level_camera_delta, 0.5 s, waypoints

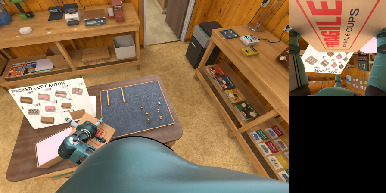R -334 692 242, -48 78 41, -78 -16 -61, 148, tips 0 -97 146, 85 49 146, -90 52 140. Base. Camera 861, 0 83 55, 100 0 0

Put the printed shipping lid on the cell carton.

R431492463501458486500t500506502i492495505m499500499 B500500500
